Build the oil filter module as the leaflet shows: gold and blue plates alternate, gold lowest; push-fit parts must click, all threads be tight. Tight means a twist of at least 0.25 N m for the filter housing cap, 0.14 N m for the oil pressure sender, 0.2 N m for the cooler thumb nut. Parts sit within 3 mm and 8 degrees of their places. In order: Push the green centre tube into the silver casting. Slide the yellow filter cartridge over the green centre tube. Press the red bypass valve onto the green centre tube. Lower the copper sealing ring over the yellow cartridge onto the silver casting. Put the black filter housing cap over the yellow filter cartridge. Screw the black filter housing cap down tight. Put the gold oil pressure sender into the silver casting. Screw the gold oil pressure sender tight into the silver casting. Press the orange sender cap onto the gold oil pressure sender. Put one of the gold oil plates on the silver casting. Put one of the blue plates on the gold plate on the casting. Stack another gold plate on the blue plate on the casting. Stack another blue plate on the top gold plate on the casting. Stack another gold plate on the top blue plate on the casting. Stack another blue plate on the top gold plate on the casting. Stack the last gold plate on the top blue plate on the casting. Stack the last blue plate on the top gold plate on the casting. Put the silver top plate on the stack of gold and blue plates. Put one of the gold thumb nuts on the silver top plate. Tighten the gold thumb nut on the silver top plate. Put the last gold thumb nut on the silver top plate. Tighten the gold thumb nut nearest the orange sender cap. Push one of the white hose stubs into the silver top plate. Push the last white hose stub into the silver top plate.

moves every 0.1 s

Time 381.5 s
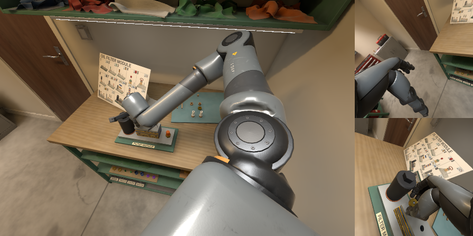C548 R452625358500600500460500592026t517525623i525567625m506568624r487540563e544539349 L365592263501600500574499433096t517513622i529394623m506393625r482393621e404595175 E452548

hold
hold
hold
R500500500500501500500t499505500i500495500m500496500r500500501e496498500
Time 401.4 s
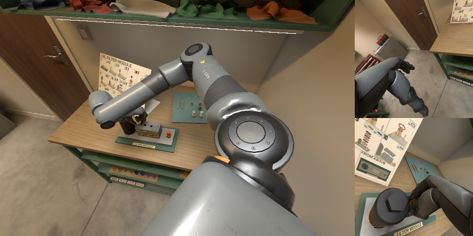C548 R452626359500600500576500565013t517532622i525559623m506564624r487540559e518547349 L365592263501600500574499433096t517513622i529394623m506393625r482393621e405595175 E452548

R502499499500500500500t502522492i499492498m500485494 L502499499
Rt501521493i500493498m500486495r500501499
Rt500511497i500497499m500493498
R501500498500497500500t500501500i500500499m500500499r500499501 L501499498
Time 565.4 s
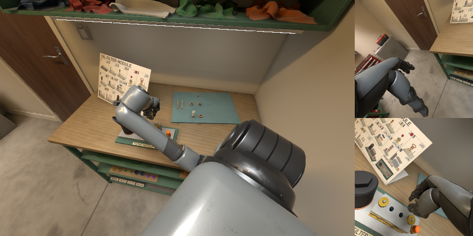C548 R468617360501600501519499598005t517533623i524555625m506555624r487542557e526621296 L365592263501600500574499433096t517513622i529394623m506393625r482393621e404595175 E452548

R468502485
R480508491
R490508496499499501500
R497505499
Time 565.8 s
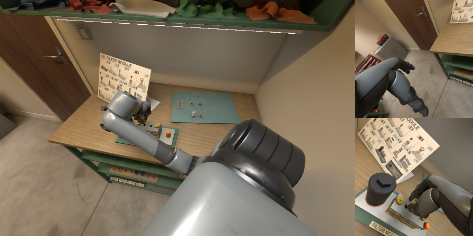C548 R460619357500600500519500598005t517533623i524555625m506555624r487542557e521620295 L365592263501600500574499433096t517513622i529394623m506393625r482393621e405595175 E452548

hold
hold
hold
R501503499504500501500
R503506499507500501500
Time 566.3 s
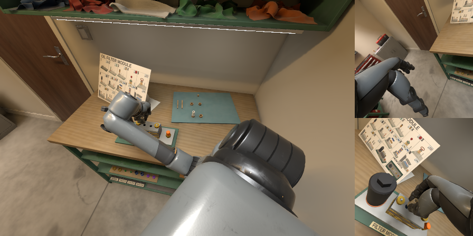C548 R460620357499600502518498598005t517533623i524555625m506555624r487542557e522621294 L365592263501600500574499433096t517513622i529394623m506393625r482393621e405595175 E452548

R503506499505500501500
R501504499
R500504501
R500504502
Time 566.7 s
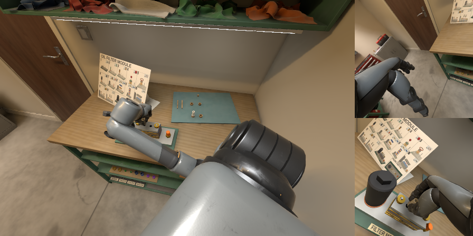C548 R460623357498600507518494598005t517533623i524555625m506555624r487542557e525622293 L365592263501600500574499433096t517513622i529394623m506393625r482393621e404595175 E452548

R501502500
R502501498
R500501497
R498501498
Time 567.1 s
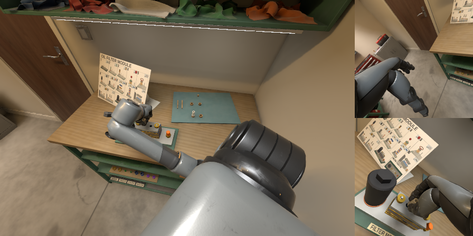C548 R461623357498600506518494598005t517533623i524555625m506555624r487542557e525622292 L365592263501600500574499433096t517513622i529394623m506393625r482393621e404595175 E452548

R497501500
R498501502
R500501502
R502501502t502506499i500496498m500497498r500501499
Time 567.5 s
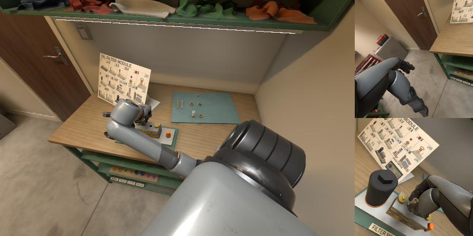C548 R460623357498600506518494598005t517533623i524555625m506555624r487542557e525622293 L365592263501600500574499433096t517513622i529394623m506393625r482393621e404595175 E452548

R502503501t502507498i500495498m500496498
R501505500t501509498
Rt501510497i500494498
hold
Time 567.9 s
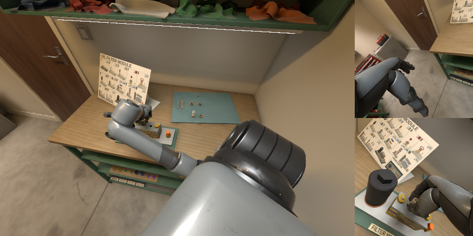C548 R460624357498600507518494598005t518533623i524555624m506555624r486543556e525622293 L365592263501600500574499433096t517513622i529394623m506393625r482393621e404595176 E452548

Rm500496498
hold
hold
R500502500
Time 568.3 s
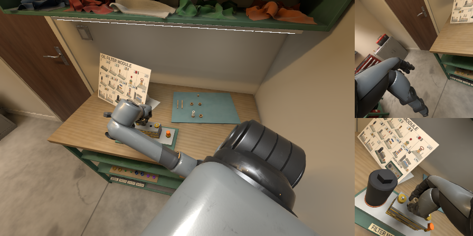C548 R460624357498600507518494598005t518534623i524555624m506555623r486543556e525622293 L365592263501600500574499433096t517513622i529394623m506393625r482393621e404595176 E452548

R500499500
R501495500
R501492500
R500491500
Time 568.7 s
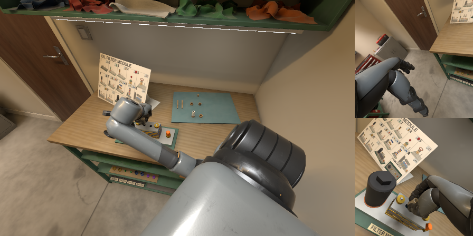C548 R461621357498600506518494598005t517534623i524556625m506555624r486543556e524622293 L365592263501600500574499433096t517513622i529394623m506393625r482393621e404595175 E452548

R500493500
hold
hold
hold
R499503500
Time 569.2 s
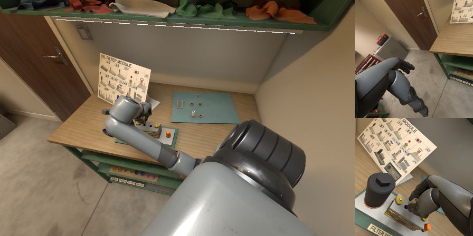C548 R461620357498600506518494598005t517534623i524556625m506555624r486543556e524621293 L365592263501600500574499433096t517513622i529394623m506393625r482393621e404595175 E452548

R498507500
R499507501
R501504501t500509497
R502502500
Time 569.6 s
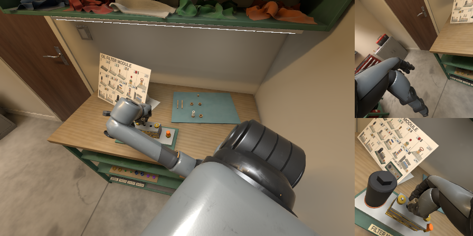C548 R460622357498600506518494598005t517534623i524555624m506555624r486543556e524622293 L365592263501600500574499433096t517513622i529394623m506393625r482393621e404595175 E452548

R502501498
R500501498
R498501498t500506499i500495498m500497499
R497500500
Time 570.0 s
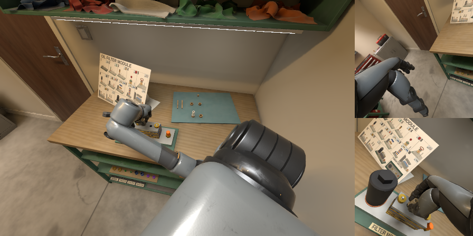C548 R460623356498600506518494598006t516533623i524555624m506555624r486543556e525622292 L365592263501600500574499433096t517513622i529394623m506393625r482393621e404595175 E452548

R498500502t501506499
R500501502i500496499
R502501501
R502502500
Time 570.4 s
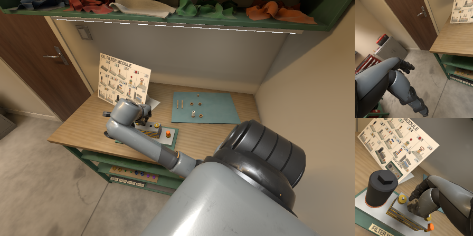C548 R460623357498600506518494598006t516532623i524555624m506555624r486543556e524622292 L365592263501600500574499433096t517513622i529394623m506393625r482393621e404595175 E452548

R501503499
R500503499
hold
hold
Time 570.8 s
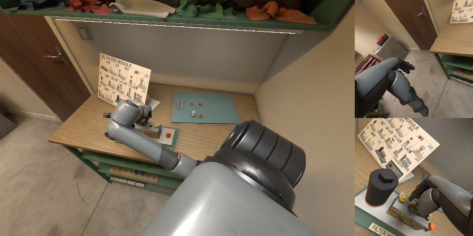C548 R460624357498600506518494598006t516532623i524555625m506555624r486543556e525622292 L365592263501600500574499433096t517513622i529394623m506393625r482393621e404595175 E452548

hold
R500500500
R500501500
R500502500e503500503
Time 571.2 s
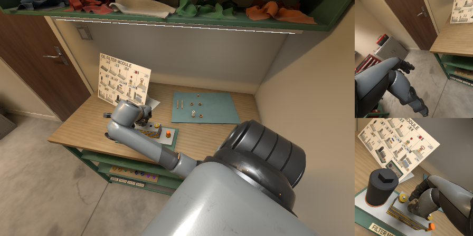C548 R460625357498600506518494598006t516532623i524555625m506555624r486543556e525622292 L365592263501600500574499433096t517513622i529394623m506393625r482393621e404595175 E452548

hold
hold
R500500500t502508498
hold
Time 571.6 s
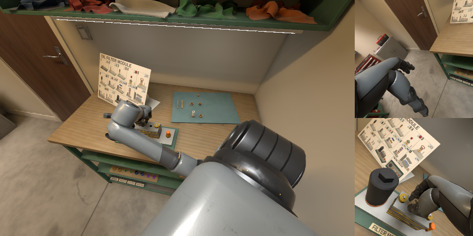C548 R460625357498600506518494598006t517533623i524555625m506555624r486543556e526622293 L365592263501600500574499433096t517513622i529394623m506393625r482393621e404595175 E452548

hold
R501504500t501512497i499493497m500495498r500500501
R501507500t502514495i499492496m500494497
R500510500t502515495i499491496m500493497
